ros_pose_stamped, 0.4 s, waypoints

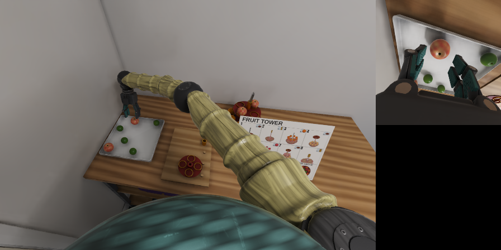R 894 174 88, -25 9 -96, -37 -93 1, 60. Base. Head -13 50. Camera 126 -17 817, 63 -14 -76, -22 -98 0
pose: {position: {x: 0.8940, y: 0.1743, z: 0.0875}, orientation: {x: -0.973, y: 0.188, z: 0.131, w: 0.022}}
gripper: {position: 0.0603}
base: {forward: 0.0000, left: 0.0000, turn_left: 0.000}
head: {pan: -0.220, tilt: 0.867}

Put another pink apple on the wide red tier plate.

pose: {position: {x: 0.8937, y: 0.1744, z: 0.0381}, orientation: {x: -0.973, y: 0.188, z: 0.129, w: 0.022}}
